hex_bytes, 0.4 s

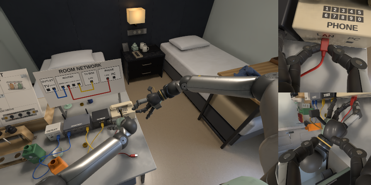R -14 555 464, -85 50 -20, 44 86 26, 21, tips 0 -20 144, 23 102 129, 0 19 147, -23 103 129. L -115 711 499, -29 71 64, 92 3 38, 8, tips 0 13 143, 23 -78 145, 0 -13 145, -23 -87 141. Base. Camera 1541, 0 68 74, 100 0 0

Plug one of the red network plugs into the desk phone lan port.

7FA8017FD800800800D518008008008008008008008008008008008007DC7F27D2800800800FFF8008008008008008008008008008008008008067FF800
